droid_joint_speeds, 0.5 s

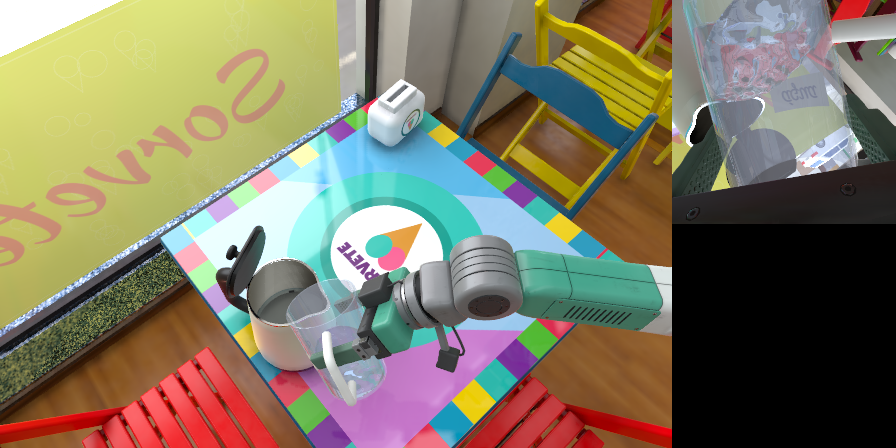R joints -44 51 83 95 -42 -47 20, 631 -157 1030, 64 -46 -62, 76 49 42, 95. Torso joints 288. Base. Camera 755 38 1677, -31 -43 -85, -77 64 -4

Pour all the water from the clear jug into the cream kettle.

[0.07, 0.00, -0.03, -0.02, 0.16, -0.08, -0.12, 0.26, 0.001, 0.000, 0.000, 0.000]
